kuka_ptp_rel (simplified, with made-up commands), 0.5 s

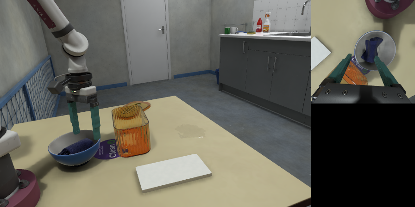R joints 20 13 139 -11 37 -25, 224 -83 851, -7 1 -100, 6 100 1, 72. Camera -179 -524 1134, 83 43 -35, 44 -90 -7

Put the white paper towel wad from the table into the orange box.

PTP_REL {A1 18.32, A2 8.60, A3 -14.34, A4 -0.92, A5 3.74, A6 -39.37}
